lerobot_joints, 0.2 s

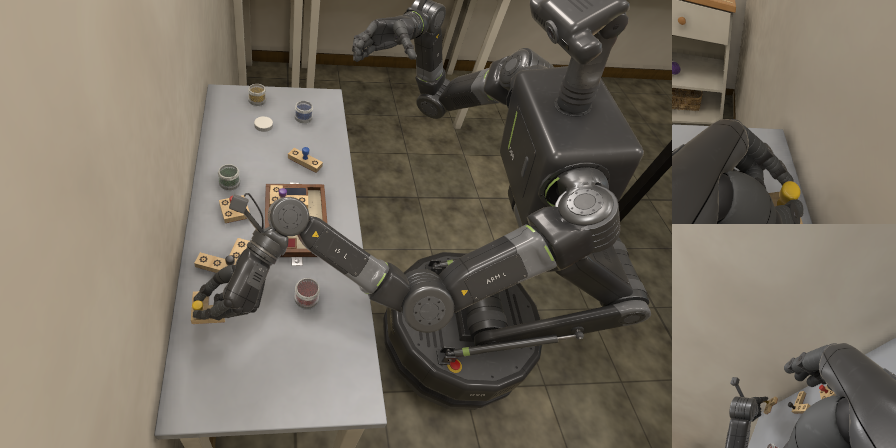R joints 38 36 18 134 -94 70 -98, 427 -174 299, 6 100 -5, 100 -6 3, 96, tips 15 -12 123, 21 106 124, 4 106 125, -13 107 122, -28 104 102. L joints 69 19 -29 70 -19 -89 125, 754 361 94, 78 13 -62, 16 -99 0, 6, tips 15 -31 124, 16 -59 125, 7 -45 63, -10 -43 56, -22 -41 51. Torso joints 155. Camera 586 764 851, -7 -63 -78, -100 -1 10
{"right_j1.pos": 38.3, "right_j2.pos": 36.1, "right_j3.pos": 17.9, "right_j4.pos": 134.3, "right_j5.pos": -94.0, "right_j6.pos": 69.6, "right_j7.pos": -98.0, "right_grip.pos": 100, "right_thumb_x.pos": 14.9, "right_thumb_y.pos": -11.9, "right_thumb_z.pos": 123.1, "right_index_x.pos": 21.1, "right_index_y.pos": 105.6, "right_index_z.pos": 124.2, "right_middle_x.pos": 3.9, "right_middle_y.pos": 106.2, "right_middle_z.pos": 125.3, "right_ring_x.pos": -12.6, "right_ring_y.pos": 106.7, "right_ring_z.pos": 121.6, "right_little_x.pos": -28.2, "right_little_y.pos": 104.3, "right_little_z.pos": 102.2, "left_j1.pos": 69.0, "left_j2.pos": 18.6, "left_j3.pos": -28.5, "left_j4.pos": 69.7, "left_j5.pos": -18.7, "left_j6.pos": -89.5, "left_j7.pos": 124.5, "left_grip.pos": 6, "left_thumb_x.pos": 15.0, "left_thumb_y.pos": -31.3, "left_thumb_z.pos": 123.7, "left_index_x.pos": 15.6, "left_index_y.pos": -59.4, "left_index_z.pos": 125.4, "left_middle_x.pos": 6.7, "left_middle_y.pos": -44.9, "left_middle_z.pos": 63.1, "left_ring_x.pos": -9.9, "left_ring_y.pos": -42.9, "left_ring_z.pos": 56.0, "left_little_x.pos": -21.6, "left_little_y.pos": -41.4, "left_little_z.pos": 51.0, "t1.pos": 155.0}

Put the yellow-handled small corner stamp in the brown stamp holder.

{"right_j1.pos": 38.2, "right_j2.pos": 36.1, "right_j3.pos": 17.9, "right_j4.pos": 134.3, "right_j5.pos": -94.1, "right_j6.pos": 69.6, "right_j7.pos": -98.0, "right_grip.pos": 100, "right_thumb_x.pos": 14.9, "right_thumb_y.pos": -11.9, "right_thumb_z.pos": 123.1, "right_index_x.pos": 21.1, "right_index_y.pos": 105.6, "right_index_z.pos": 124.3, "right_middle_x.pos": 3.9, "right_middle_y.pos": 106.2, "right_middle_z.pos": 125.3, "right_ring_x.pos": -12.6, "right_ring_y.pos": 106.7, "right_ring_z.pos": 121.6, "right_little_x.pos": -28.2, "right_little_y.pos": 104.3, "right_little_z.pos": 102.2, "left_j1.pos": 64.4, "left_j2.pos": 21.7, "left_j3.pos": -27.2, "left_j4.pos": 80.6, "left_j5.pos": -12.8, "left_j6.pos": -87.3, "left_j7.pos": 117.7, "left_grip.pos": 0, "left_thumb_x.pos": 16.1, "left_thumb_y.pos": -44.8, "left_thumb_z.pos": 119.6, "left_index_x.pos": 17.6, "left_index_y.pos": -46.1, "left_index_z.pos": 120.8, "left_middle_x.pos": 6.7, "left_middle_y.pos": -45.0, "left_middle_z.pos": 63.0, "left_ring_x.pos": -10.0, "left_ring_y.pos": -43.2, "left_ring_z.pos": 55.8, "left_little_x.pos": -20.9, "left_little_y.pos": -40.6, "left_little_z.pos": 51.7, "t1.pos": 155.0}
